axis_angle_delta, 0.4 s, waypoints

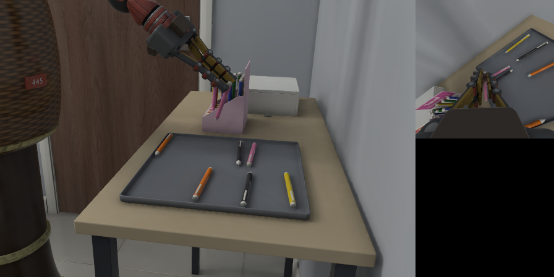R 589 156 170, 73 22 -65, -12 -89 -44, 9. Base. Camera 893 -656 347, -36 87 -34, 92 39 2

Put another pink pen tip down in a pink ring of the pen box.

position: -3.5 5.3 1.9; rotation: -0.09 -0.73 0.68 25.4; gripper: 0.0
base: 0.0 0.0 0.0
